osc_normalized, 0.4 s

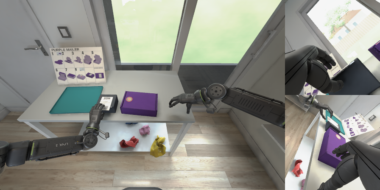R 495 -200 948, 5 13 -99, 37 92 14, 81, tips 13 -11 103, 18 88 105, 4 89 105, -11 90 102, -24 88 86. L 540 243 881, 85 -2 -53, -53 1 -85, 36, tips 13 -15 104, 18 -64 105, 4 -64 105, -11 -64 102, -23 -66 91. Base. Head 0 45. Camera 135 0 1417, 71 0 -71, 0 -100 0

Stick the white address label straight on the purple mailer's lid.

[0.107, 0.066, 0.003, 0.000, -0.001, -0.042, -1.00, 0.000, 0.019, 0.006, 0.001, -0.020, 0.007, 0.000, -0.018, 0.000, 0.000, -0.020, 0.000, 0.000, -0.014, 0.007, 0.000, -0.003, 0.001, 0.000, 0.000, 0.000, 0.17, -0.001, -0.013, 0.000, 0.000, 0.010, -0.003, 0.000, 0.013, 0.000, 0.000, 0.020, 0.000, 0.000, 0.025, 0.000, 0.000, 0.000, 0.000, 0.000, 0.000]
